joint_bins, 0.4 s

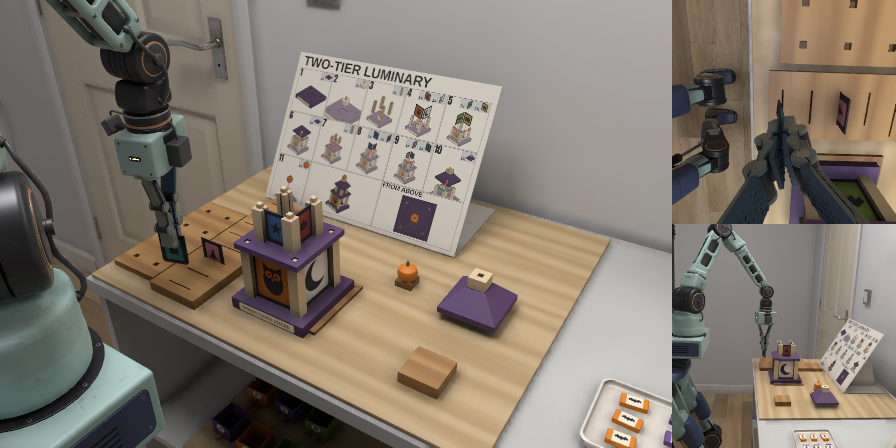R joints -59 27 -35 125 27 35 77, 371 188 924, 1 0 -100, 95 30 1, 1. Torso joints 388. Base. Camera -156 -507 1447, 69 50 -53, 57 -82 -3

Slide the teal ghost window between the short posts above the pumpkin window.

132 112 131 124 103 140 91 0 128 128 128 128
